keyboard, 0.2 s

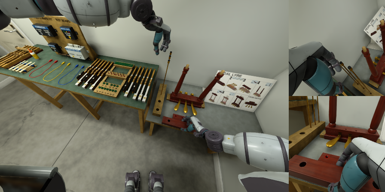R 309 752 271, -43 88 19, 30 -6 95, 32, tips 21 20 153, 22 92 154, 9 54 84. L 94 294 553, 6 100 4, -72 7 -69, 30, tips 22 -33 154, 33 -83 155, 9 -83 155. Base. Camera 790, 0 81 59, 100 0 0

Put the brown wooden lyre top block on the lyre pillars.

R> r8 x15 middle 0 0 -2 L> x1
